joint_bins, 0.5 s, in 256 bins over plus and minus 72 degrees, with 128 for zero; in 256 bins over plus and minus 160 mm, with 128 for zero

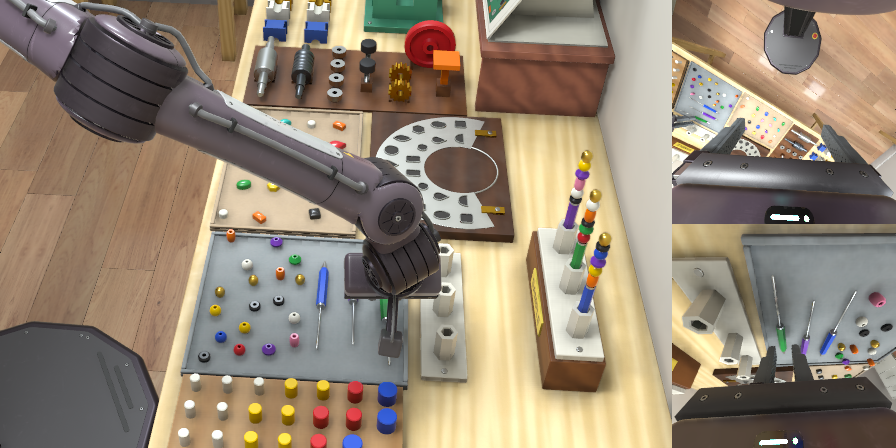R joints 76 66 -117 57 -37 44 30, 495 -488 47, 21 48 -85, -91 41 0, 22. L joints 155 7 -109 116 -46 53 -150, 304 -53 413, 0 0 -100, 0 100 0, 110. Torso joints 856. Base. Camera 86 -1170 922, 32 65 -69, 90 -43 2

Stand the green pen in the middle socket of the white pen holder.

123 124 129 123 132 130 129 50 128 128 128 128 128 128 128 255 128 128 128 128
